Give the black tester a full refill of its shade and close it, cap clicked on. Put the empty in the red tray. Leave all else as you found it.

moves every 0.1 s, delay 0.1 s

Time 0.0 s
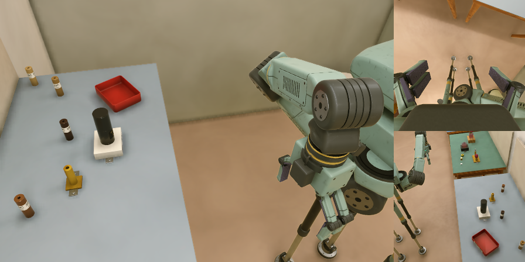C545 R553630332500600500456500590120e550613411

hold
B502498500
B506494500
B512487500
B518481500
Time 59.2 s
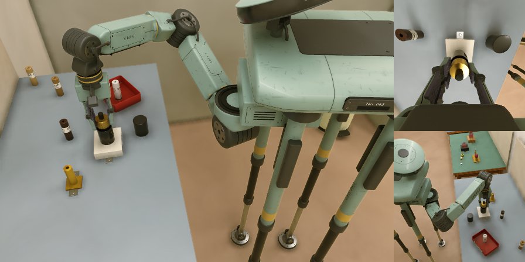C545 R434661425500600500600500501037e490624491

R499502500499557500500e500501501
R499502500499557500500e498503501
R499502500500557500500e500500500
R499502500500558500500e501499500
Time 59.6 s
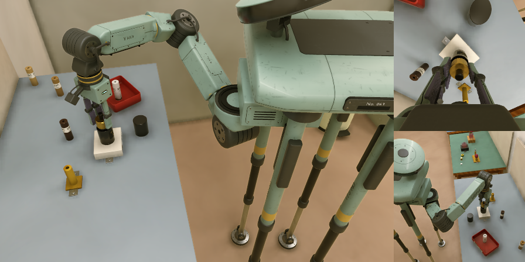C545 R434661425500600500569500427037e490624491

R499502500499557500500e500502501
R499502500499556500500e498504501
R499502500499557500500e501500500
R499502500499557500500e501500500
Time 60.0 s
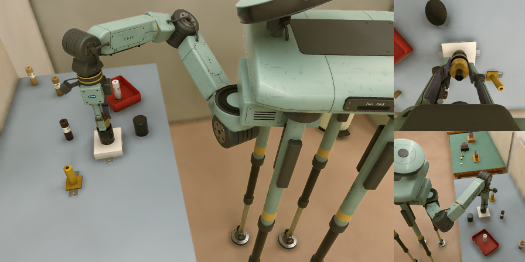C545 R434662425500600500494500400036e490624491

R499502500499558500500e499502501
R499502500499558500500e499503501
R499502501499557500500e500502501
R499502501500557500500e501501501
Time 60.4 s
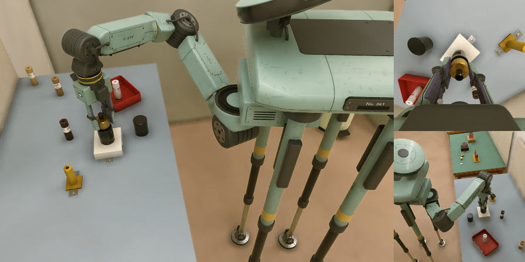C545 R434662425500600500422500437036e490624491

R499502501500557501500e504496500
R499502501500556501500e505494500
R499502501500543500500e503498501
R499502501500529501511
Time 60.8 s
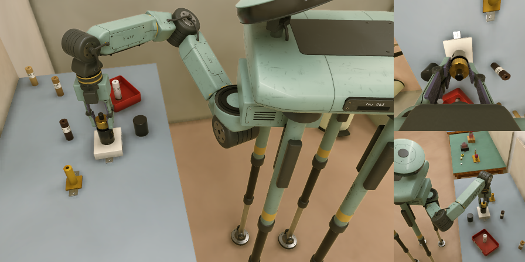C545 R434662425500600500401500511036e491622491

R499502501500515501500
hold
R500500500500501500500
R500499499500499500500
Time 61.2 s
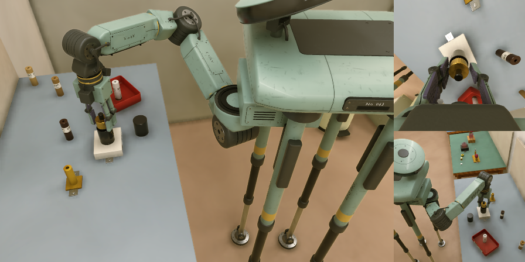C545 R433662425500600500404500529048e492621491

R500499499500491500500
R500500500500480500500e491513503
R500500500500464500500
R500500500500451500500
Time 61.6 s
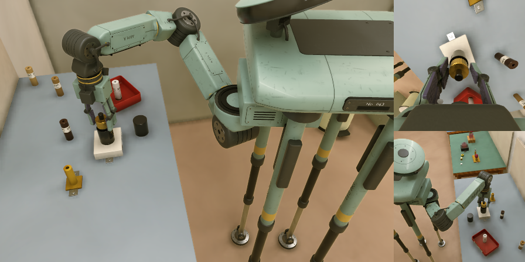C545 R433662425500600500400500510048e489626492

R500500500500445500500
R500500500500443500500e489516501
R500500500500444500500e494508500
R500500500501443500500e498502500
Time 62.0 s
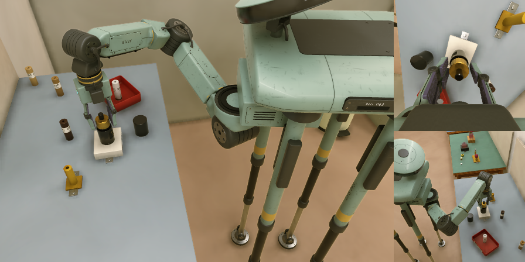C545 R433662425500600499423500436048e485633492

R500501500501443500500e502497500
R500501500500443500500e501499500
R500500500500443500500e500501501
R500499500500442500500e502497500
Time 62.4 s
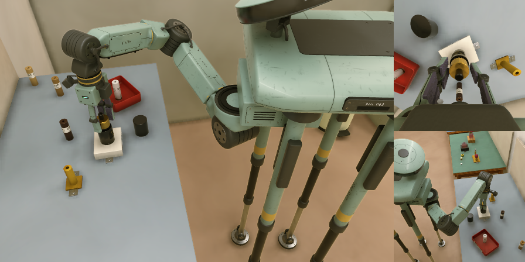C545 R433662425500600500495500400048e484633492

R500500500500443500500e500500500
R500500500500444500500e500502501
R500500500500444500500e502498500
R501500500500443500500e500500500
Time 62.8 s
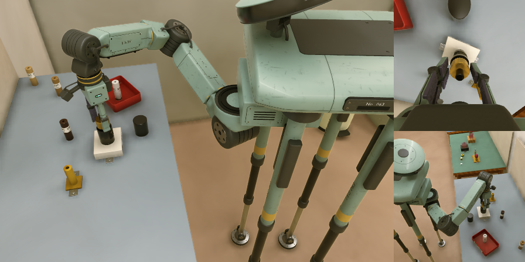C545 R433662425500600500571500430048e485632492

R500499500500444500500e499501500
R500500500500443500500e499501500
R500500500500444500500e500500500
R500500500500443500500e500500500
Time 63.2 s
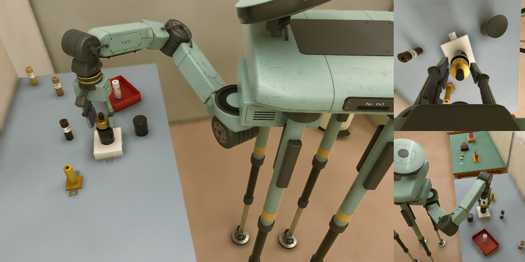C545 R433662425500600500600500505048e484633492

R500500500500444500500e501499500
R500500500500444500500e500500500
R500500500500443500500e501500501
R500500500500443500500e501499500
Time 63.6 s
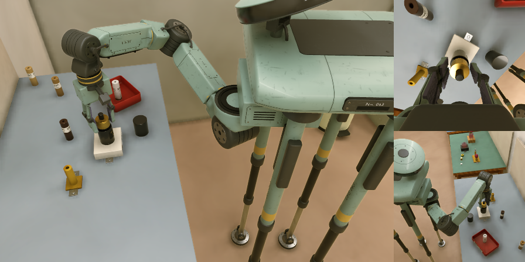C545 R433662425500600500564500576048e485633492

R500500500500444500500e500500500
R500500500500443500500e500500500
R500500500500442501500e497504500
R500500500500445501500e498503500
